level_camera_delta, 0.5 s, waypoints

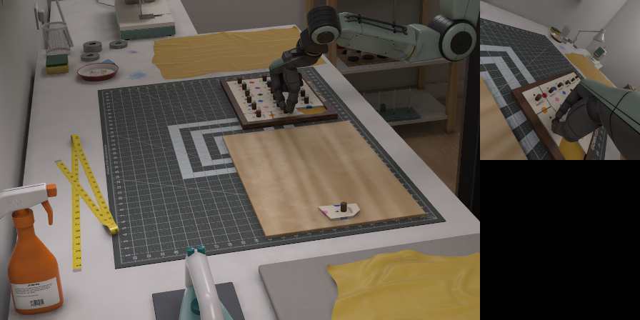R 83 756 1874, 0 100 0, -55 0 84, 0, tips 20 42 148, 21 70 150, 8 53 80, -14 50 71. Base. Camera 795, -2 44 90, 100 5 0

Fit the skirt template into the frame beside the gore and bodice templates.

R498502500500499500501t500499500i500501500m500500499r500501499 B500500500
